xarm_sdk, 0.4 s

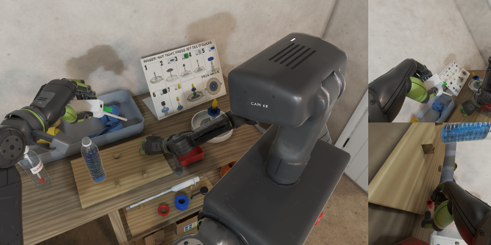R 568 -143 811, 55 -44 -71, 63 77 0, 20, tips 16 23 106, 17 71 107, 6 44 74, -10 40 66, -21 39 59. L 440 139 1298, 21 -63 -75, -40 64 -66, 22, tips 19 -27 124, 22 -65 126, 4 -63 125, -12 -61 121, -27 -60 109. Base. Camera -39 350 1694, 48 -55 -68, -75 -67 1
right.set_servo_cartesian([568.2, -143.1, 810.9, 179.7, 45.0, 140.5])
right.set_gripper_position(175)
right.move_thumb(16.5, 22.6, 105.9)
right.move_index(17.1, 71.0, 107.2)
right.move_middle(6.5, 43.7, 74.1)
right.move_ring(-9.5, 40.3, 65.5)
right.move_little(-21.4, 38.8, 59.5)
left.set_servo_cartesian([440.4, 138.6, 1298.3, -138.6, -6.8, -154.0])
left.set_gripper_position(192)
left.move_thumb(18.6, -27.2, 123.9)
left.move_index(21.5, -64.6, 125.9)
left.move_middle(3.9, -63.0, 124.7)
left.move_ring(-12.0, -61.1, 121.2)
left.move_little(-27.4, -59.6, 108.7)
base.move(0.0, 0.0, 0.0)

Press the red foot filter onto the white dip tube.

right.set_servo_cartesian([569.1, -144.5, 809.9, 179.1, 45.0, 140.1])
right.set_gripper_position(144)
right.move_thumb(17.3, 26.8, 106.8)
right.move_index(17.0, 67.2, 108.2)
right.move_middle(5.7, 43.7, 74.6)
right.move_ring(-9.5, 40.3, 65.7)
right.move_little(-21.2, 39.1, 60.1)
left.set_servo_cartesian([440.7, 139.0, 1298.5, -138.6, -6.8, -154.1])
left.set_gripper_position(60)
left.move_thumb(18.7, -58.3, 111.9)
left.move_index(20.4, -45.0, 118.7)
left.move_middle(4.0, -54.9, 121.6)
left.move_ring(-12.2, -56.7, 119.3)
left.move_little(-27.2, -59.0, 108.8)
base.move(0.1, 0.0, 0.0)
